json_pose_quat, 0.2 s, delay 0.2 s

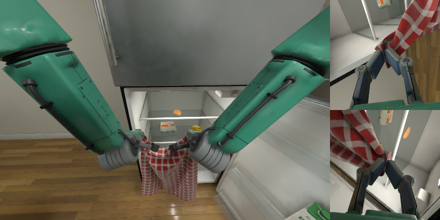R 490 -110 895, 82 0 -58, 58 0 82, 3. L 490 111 896, 82 0 -57, -57 1 -82, 3. Base. Head 0 32. Camera 133 -3 1254, 85 0 -53, 0 -100 0
{"right": {"position": [0.490, -0.110, 0.895], "rotation": [0.326, 0.629, 0.626, 0.326], "gripper": 0.003}, "left": {"position": [0.490, 0.111, 0.896], "rotation": [0.327, -0.625, 0.629, -0.326], "gripper": 0.003}, "base": [0.000, 0.000, 0.000], "head": [0.001, 0.550]}

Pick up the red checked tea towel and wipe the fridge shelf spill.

{"right": {"rotation": [0.327, 0.628, 0.626, 0.325], "gripper": 0.000}, "left": {"rotation": [0.326, -0.626, 0.628, -0.327], "gripper": 0.000}, "base": [0.011, -0.050, 0.069], "head": [0.004, 0.550]}
